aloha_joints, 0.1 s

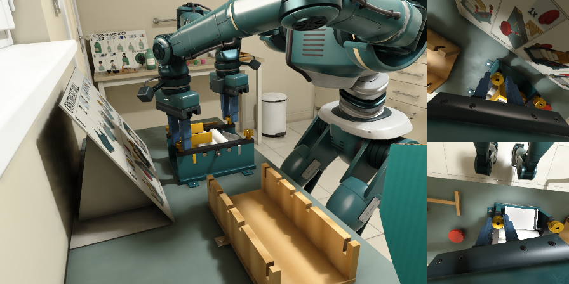R joints 97 22 -99 120 -87 81 77, 323 -31 105, -1 0 -100, -34 94 0, 23. L joints 105 24 -114 89 -75 73 82, 491 95 105, 0 0 -100, 36 -93 0, 33. Torso joints 301. Base. Camera 615 769 384, -26 -88 -38, -95 31 -6
[1.841, 0.412, -1.990, 1.561, -1.310, 1.274, 1.430, 0.30, 1.685, 0.385, -1.727, 2.093, -1.522, 1.420, 1.349, 0.21, 0.301, 0.000, 0.000, 0.000]

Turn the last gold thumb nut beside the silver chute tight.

[1.866, 0.401, -2.027, 1.561, -1.281, 1.248, 1.921, 0.30, 1.691, 0.384, -1.728, 2.094, -1.527, 1.416, 1.848, 0.00, 0.301, 0.000, 0.000, 0.000]
